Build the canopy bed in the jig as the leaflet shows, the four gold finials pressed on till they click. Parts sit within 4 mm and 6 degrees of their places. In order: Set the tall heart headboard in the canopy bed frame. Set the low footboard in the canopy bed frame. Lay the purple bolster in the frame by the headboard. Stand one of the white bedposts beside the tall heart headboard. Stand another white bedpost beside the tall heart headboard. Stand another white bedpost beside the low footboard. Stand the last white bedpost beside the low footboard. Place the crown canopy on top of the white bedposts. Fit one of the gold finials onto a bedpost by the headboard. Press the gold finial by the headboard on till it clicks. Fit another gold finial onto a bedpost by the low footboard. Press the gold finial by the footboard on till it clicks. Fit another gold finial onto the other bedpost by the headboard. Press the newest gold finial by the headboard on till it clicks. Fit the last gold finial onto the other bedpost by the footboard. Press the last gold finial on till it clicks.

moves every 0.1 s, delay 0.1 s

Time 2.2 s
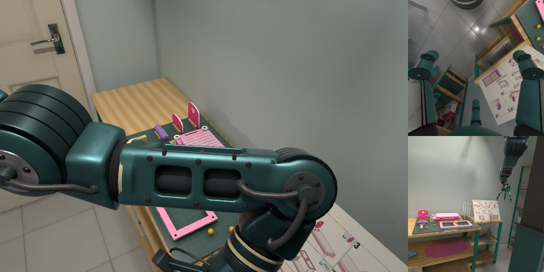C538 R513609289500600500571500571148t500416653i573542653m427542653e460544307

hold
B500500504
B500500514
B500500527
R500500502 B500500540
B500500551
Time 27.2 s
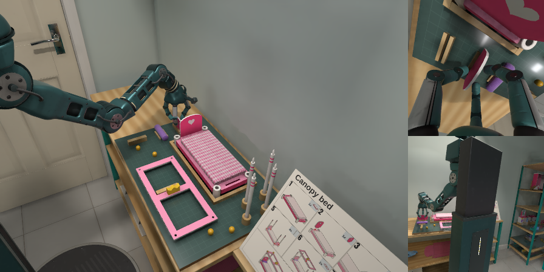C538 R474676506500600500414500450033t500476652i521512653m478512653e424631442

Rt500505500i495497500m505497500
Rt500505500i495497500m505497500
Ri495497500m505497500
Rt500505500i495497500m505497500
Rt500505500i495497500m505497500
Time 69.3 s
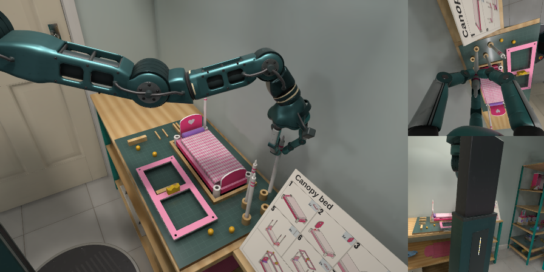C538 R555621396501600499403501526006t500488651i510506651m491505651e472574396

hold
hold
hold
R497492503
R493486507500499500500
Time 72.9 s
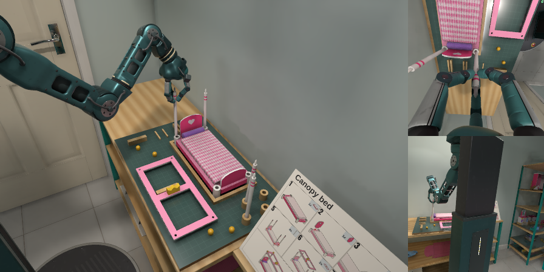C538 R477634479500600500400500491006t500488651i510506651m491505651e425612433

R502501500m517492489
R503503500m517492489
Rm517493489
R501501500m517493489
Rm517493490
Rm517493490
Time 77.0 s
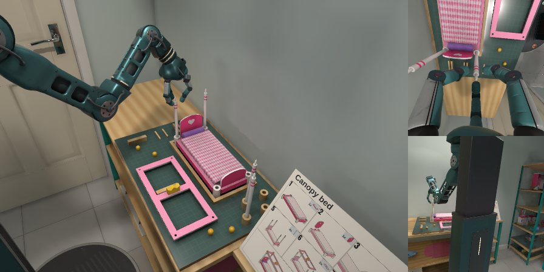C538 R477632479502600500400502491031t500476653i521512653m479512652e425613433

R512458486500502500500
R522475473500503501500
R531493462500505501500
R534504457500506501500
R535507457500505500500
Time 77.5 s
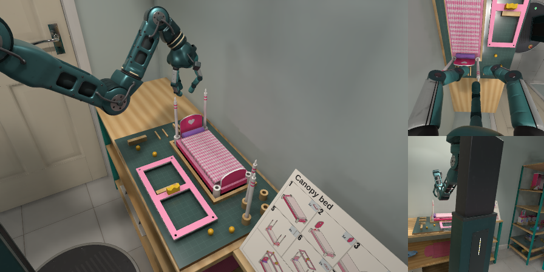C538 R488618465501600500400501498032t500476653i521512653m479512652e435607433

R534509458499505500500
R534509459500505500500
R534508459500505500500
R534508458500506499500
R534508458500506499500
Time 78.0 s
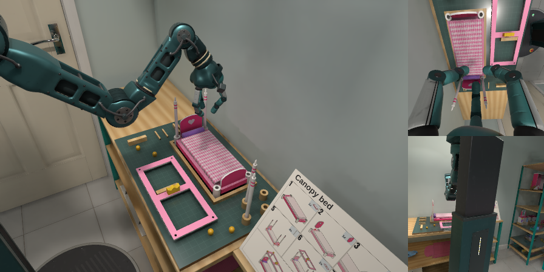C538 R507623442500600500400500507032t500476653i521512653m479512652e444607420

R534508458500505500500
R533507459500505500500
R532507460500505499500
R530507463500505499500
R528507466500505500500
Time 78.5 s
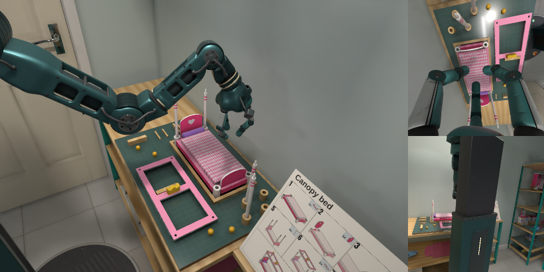C538 R525627419500600500402500518032t500476653i521512653m479512652e452604408

R524506470500504500500
R521505474500503499500
R518504478500503499500
R515502481499503499500
R511502486
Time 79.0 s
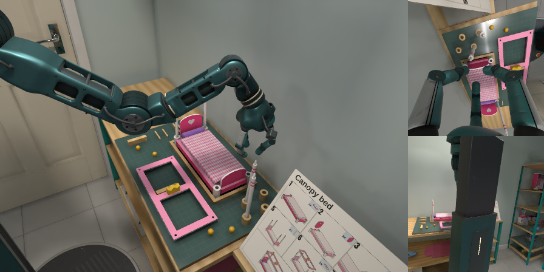C538 R537630404499600500403499524032t500476653i521512653m479512652e459598400

R508502490500501499500
R505501495
R502500498
hold
hold
hold
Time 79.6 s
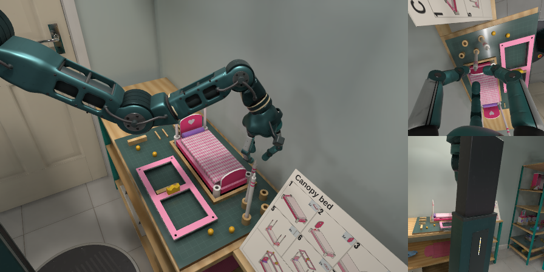C538 R540631400500600500403500526032t500476653i521512653m479512652e461595398

R500510500
R501520500
R501528500
R500531500
R500526500
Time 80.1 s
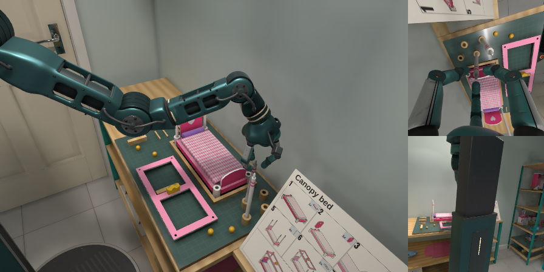C538 R541642400500600500403500526032t500476653i521512653m479512652e459598398

R500517500
R500509500500500500500
hold
R500499500
hold
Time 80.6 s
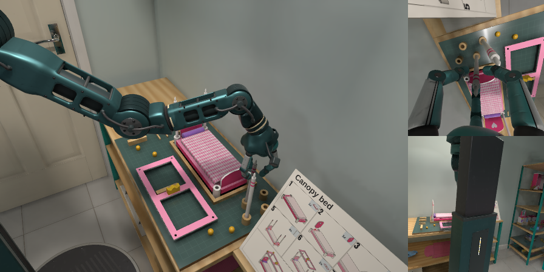C538 R541647400500600500403500526032t500476653i521512653m479512652e459599397

Rt500503500i497498500m502499500
Rt500509500i492495500m507496500
Rt500512500i489494500m510494500
Rt500506500i495497500m506497500
Rt500505498i493496497m507496497
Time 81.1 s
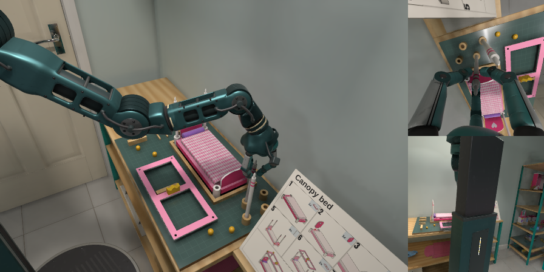C538 R541647400500600500403500526013t500486653i513507653m487508653e459599397

Rt500502500i497498500m502499500
Rt500503499i496498498m503498499
Rt500508496i490494494m510494495
Rt500512493i484491489m516491490
Rt500509495i489494493m511493493
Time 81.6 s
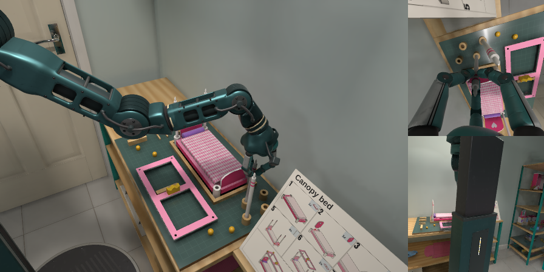C538 R541647400500600500403500526007t500488651i510506651m489506652e459599397

Rt500508496
Rt500509496i489494494m512493493
R500499500i488493493
R500491500
R500481500t500510495m513492492
R500471500
R500462501
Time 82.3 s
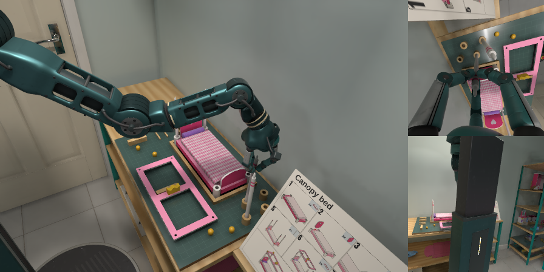C538 R541639400500600500403500526007t500489652i510506651m489506651e460597398

R500456505i487493492
R501457512
R503473527t500511494i486492492m514492491
R504492541i486492491m515491491
R504502543t500512494i485492491m515491490
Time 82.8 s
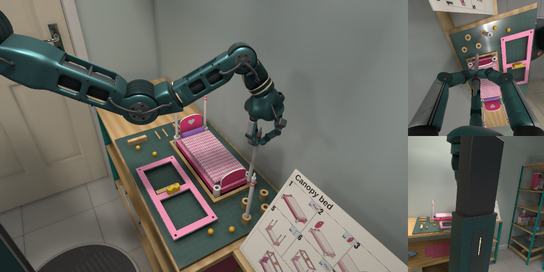C538 R542622409500600500403500526007t500489651i509505651m489506651e464591401

R503504539m516491490
R503508532t500512493i484491490
R502512525
R502515515
R501518506m516490489
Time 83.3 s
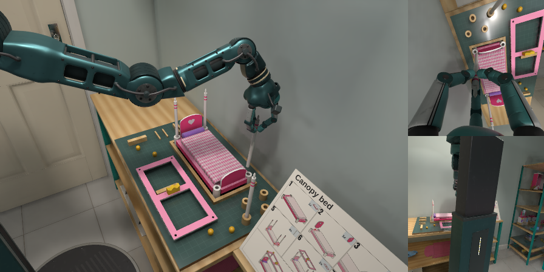C538 R543627427500600500403500526006t500489651i509505651m489506651e465584412

R500517501t500513493m517490489
R499513500
R500507500
hold
hold
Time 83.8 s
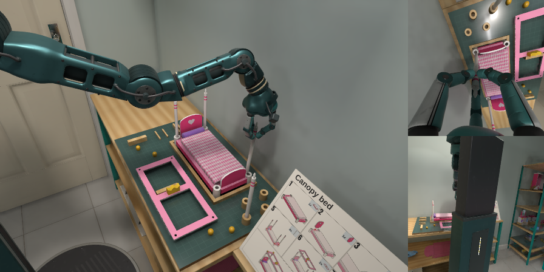C538 R543634428500600500403500526006t500489651i509505651m489506651e464586413

hold
hold
R502502497
R504503495
R503501496
hold
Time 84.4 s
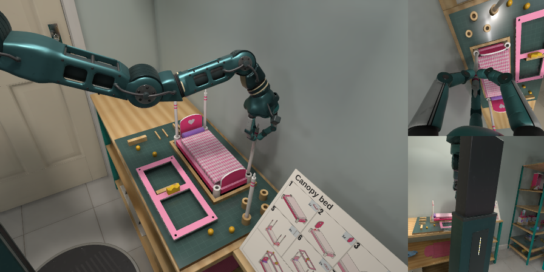C538 R545634426500600500403500526006t500489651i509505651m489506651e465585412

hold
hold
R500501500
R500502500
R500504500
R500507500
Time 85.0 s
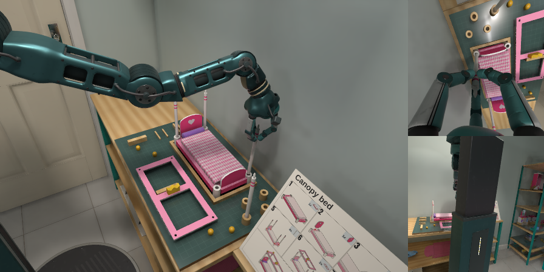C538 R545635426500600500403500526006t500489651i509505651m489506651e465585412

R498509502499500499500
R497511503498500498500
R497512504498500498500
R498512503
R499511501499500499500
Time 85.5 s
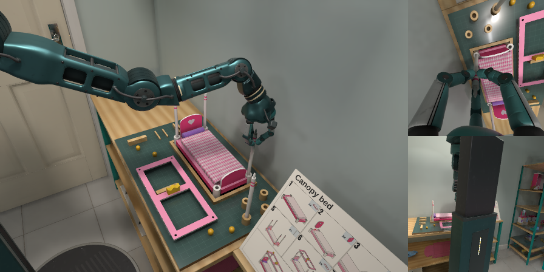C538 R544641427502600498403503526006t500489651i509505651m489506651e463588413

R500509500
hold
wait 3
Rt500506497i492496496m509494495
R500501500t500499500i499500500m501500500
Ri501500500m499500500
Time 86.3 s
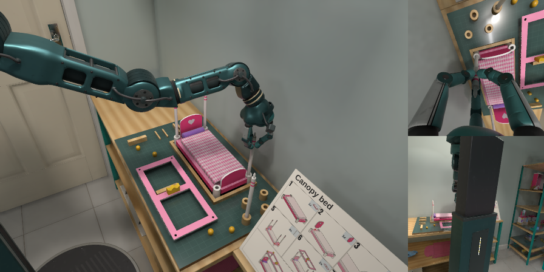C538 R544643427503600497403504526008t500487652i510506652m489507652e462589413

Rt500499500i501501500m499501500
Rt500498500i502501500m498501500
Rt500498500i502501500m498501500
Rt500490500i509505500m491505500
Rm492504500
Ri508504501m494504501
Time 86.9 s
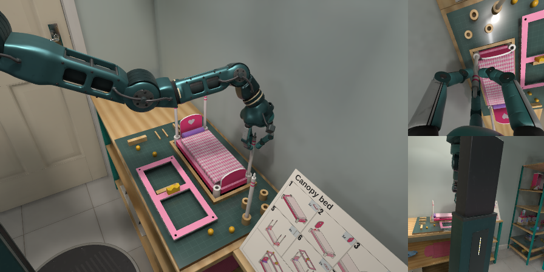C538 R544644427503600497403504526020t500481652i515509652m484509652e462589413

Rt500497501
R500495500
R500486500
R500475500
R500465500
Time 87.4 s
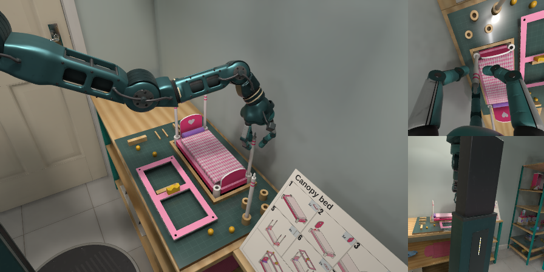C538 R544641427503600497403504526031t500476653i520512653m479512653e462589413

R500458499
R499454497500501501500
R498465485500502501500
R496485467501504501500
R494503456501505502500
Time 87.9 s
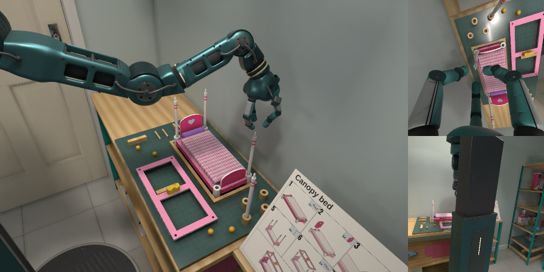C538 R543619423503600497404504528031t500476653i521512653m479512653e465586410

R494511455501505501500
R494514459501505501500
R494514464501505501500
R495512468500504501500
R496511471500504501500
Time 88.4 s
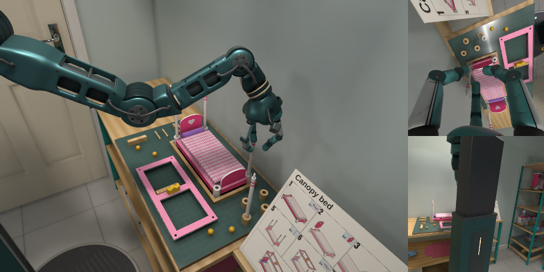C538 R540625402501600499407501536031t500476653i521512653m479512653e463593400

R497510475
R498508479501502500500
R498506483500503500500
R498505487
R498503492500501500500
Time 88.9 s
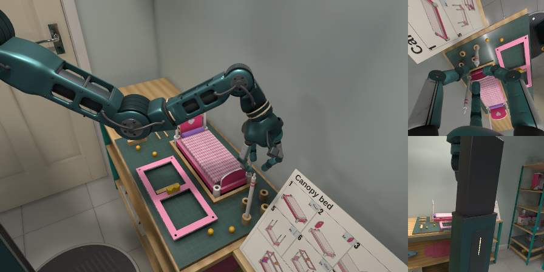C538 R538630389500600500409500541031t500476653i521512653m479512653e461597393

R499501497
hold
hold
R500509499
R500520497
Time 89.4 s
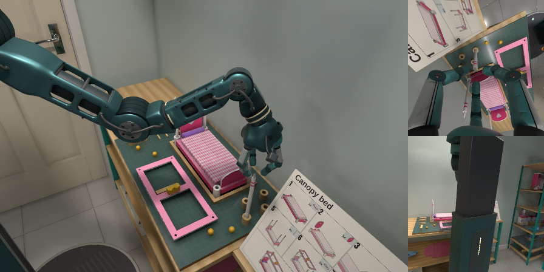C538 R538632387500600500409500542031t500476653i521512653m479512653e460598392

R500528498
R500531499
R500526500
R500517500
R500508500
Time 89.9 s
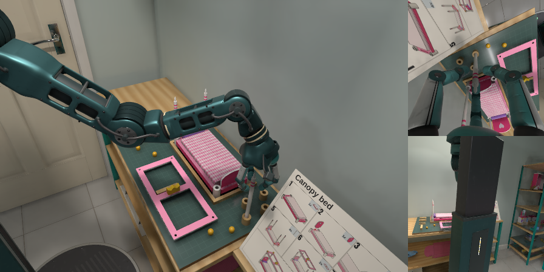C538 R538646386500600500409500542031t500476653i521512653m479512653e457601392

hold
hold
Rt500503500i497498500m503498500
Rt500509500i492496500m508496500
Rt500512500i489494500m511494500
Rt500504499i495497498m505497498
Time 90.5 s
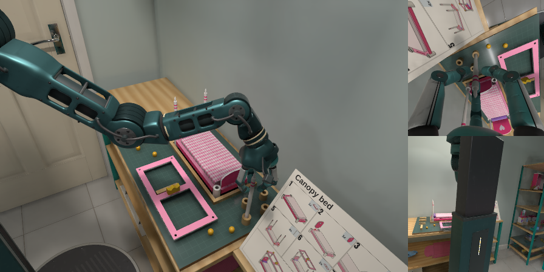C538 R538646386500600500409500542022t500481653i517510653m483510653e457601392

Rt500502500i498499500m502499500
Rt500501500i499499500m501499500
Rt500508498i492495497m508495497
Rt500502500i498499500m502499500
Rt500502498i497498498m503498498
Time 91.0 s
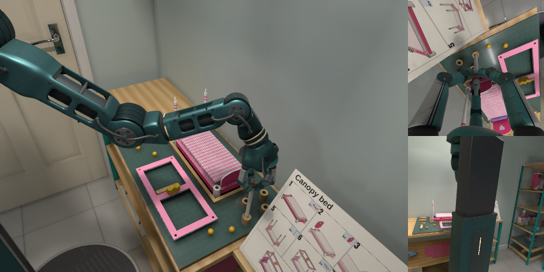C538 R538646386500600500409500542008t500488652i511506652m489506652e457601392

Rt500507497i491495495m509495495
Rt500512493i485491490m515491490
Rt500513494i484491490m516491490
R500499500m516491490
R500492500t500512494i484491490
R500483500
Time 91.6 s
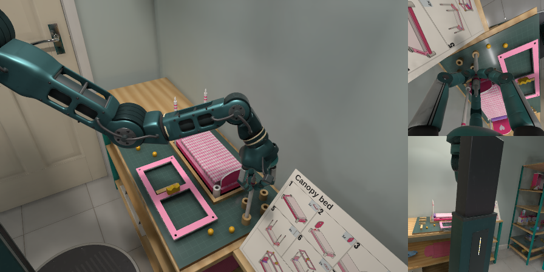C538 R538646386500600500409500542006t500489652i510506651m490506651e457601392

R499472500
R498465502
R491466511
R482472520t500511494i485492491m515491491
R475485528
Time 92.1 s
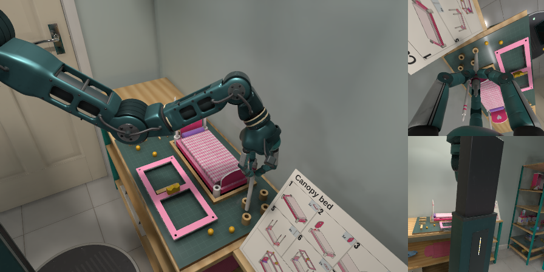C538 R536631388501600500409500542006t500489652i510506651m490506651e459599393

R472495531
R472502530
R475504527
R479505523
R482505521
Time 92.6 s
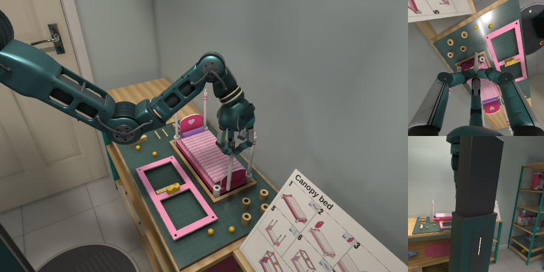C538 R521628405501600500409501542006t500489652i510506651m490506651e450608402

R485506517
R489508513
R494509506
R498510502
R500507500
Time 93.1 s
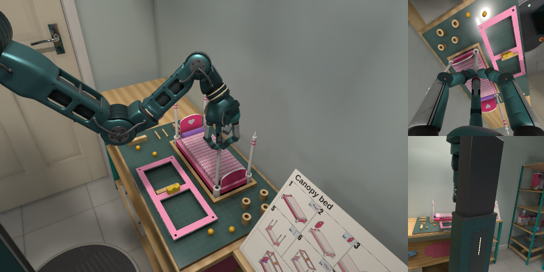C538 R515632411500600500409500542006t500489652i510506651m490506651e446611405

hold
hold
hold
R502501498
R503502497
hold
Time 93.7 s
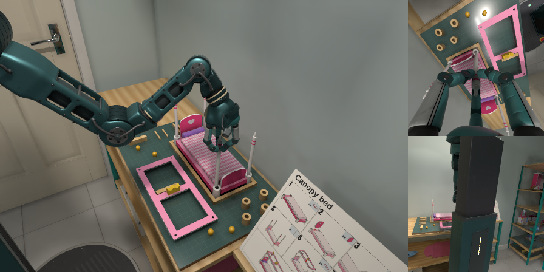C538 R515634411500600500409500542006t500489652i510506651m490506651e446611404

R500500499
hold
R500500500
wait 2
R500501500
R499502500
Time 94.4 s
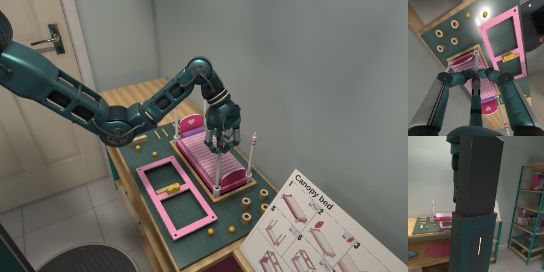C538 R516634410500600500409500542006t500489652i510506651m490506651e446611404

R499504501
R500506501
R500509501499500500500
R499511502
R499513502499500499500
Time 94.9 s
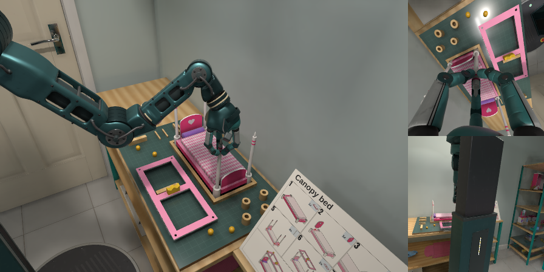C538 R516638411500600499409500542006t500489652i510506651m490506651e444613404

R500513501
R500511501
R500508500
R500504500
R500501500
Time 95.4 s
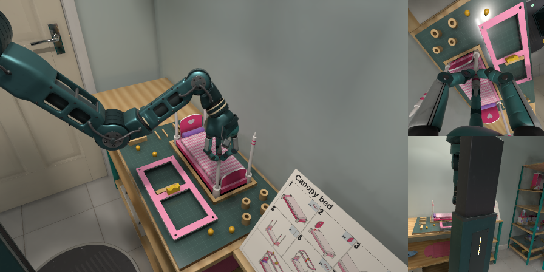C538 R516643411501600499409501542006t500489652i510506651m490506651e442614404

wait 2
R500501500t500506497i492496496m508496496
Rt500499500i499500500m501500500
Ri501500500m499500500
Rt500499500i501501500m499501500
Rt500498500i502501500m498501500
Rt500497500i502501500m498501500
Rt500490500i508505500m492505500
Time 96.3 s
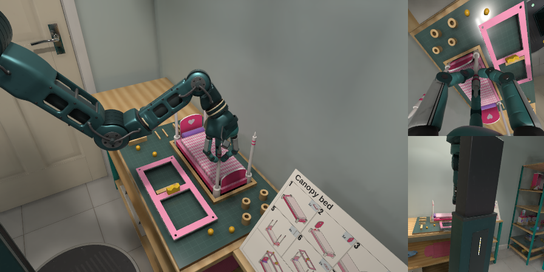C538 R516644411501600499409501542011t500487652i512507652m488507652e442615404

Rt500489500i510506500m490506500
hold
hold
Rt500498501
hold
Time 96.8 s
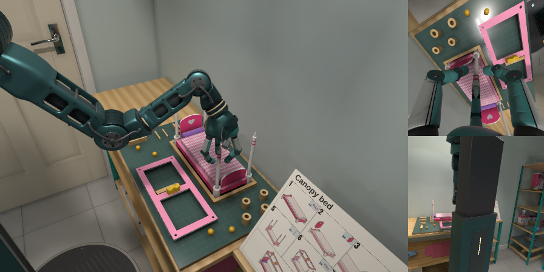C538 R516644411501600499409501542034t500475652i522512652m478513652e442615404

R500495500
R500485500
R500474500
R500464500
R494471497500501501500
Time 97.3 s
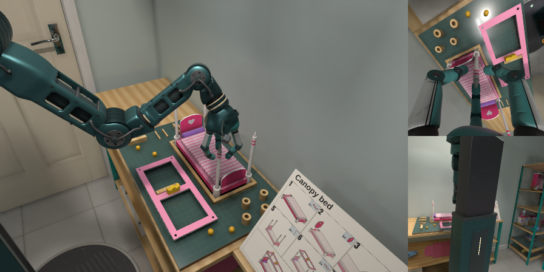C538 R516635411501600499409502542036t500474653i522513652m477513652e446611405

R484493491500502501500
R476515489500502501500
R471530492500502500500
R468537497500502500500
R468539502500502500500
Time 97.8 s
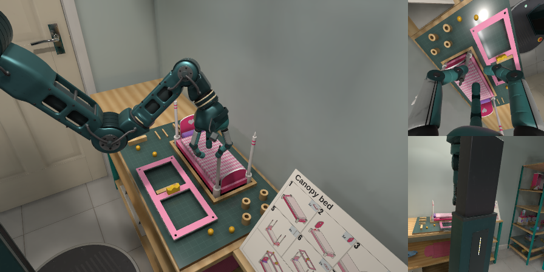C538 R504639407501600499411501545036t500474653i522513652m477513652e433620402

R469538504501502501500
R470537505501502501500
R471534504
R474531503500501500500
R477528503500501500500
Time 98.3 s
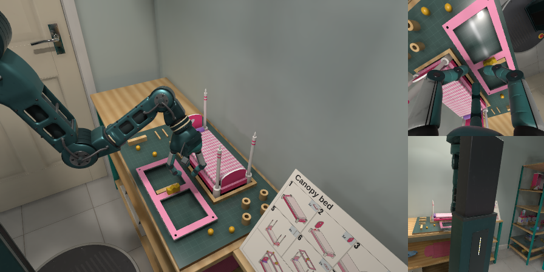C538 R488659410500600500412500548036t500474653i522513652m477513652e414629398

R479525503500501500500
R482521503500501500500
R485518502
R488515502
R491511501
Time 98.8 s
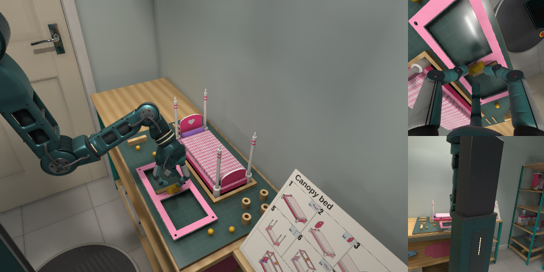C538 R478670411500600500413500549036t500474653i522513652m477513652e404631395

R494507501500501500500
hold
hold
hold
R500510499500499501500
